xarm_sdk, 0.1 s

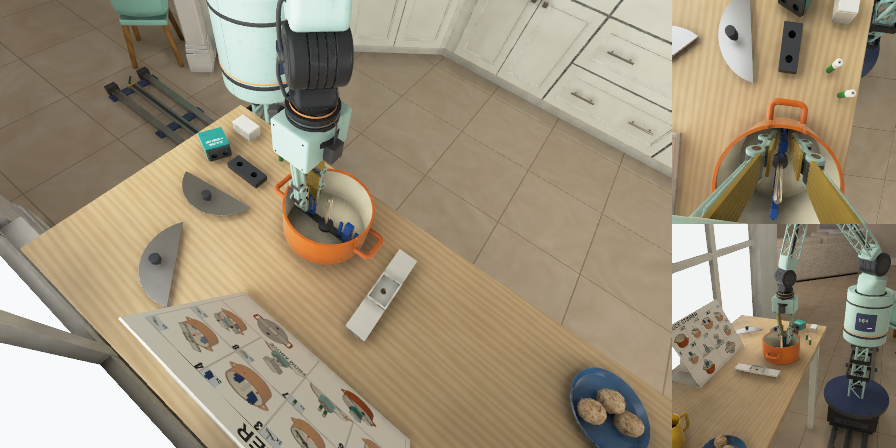R 541 -397 932, 0 0 -100, 0 100 0, 26. Base. Camera 794 -729 1539, -23 45 -86, 78 61 12
arm.set_servo_cartesian([540.6, -397.1, 932.4, -180.0, 0.2, 179.7])
arm.set_gripper_position(124)
base.move(0.0, 0.0, 0.0)

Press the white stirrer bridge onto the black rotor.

arm.set_servo_cartesian([540.8, -397.2, 953.8, -180.0, 0.2, 179.7])
base.move(0.2, 0.0, 0.0)
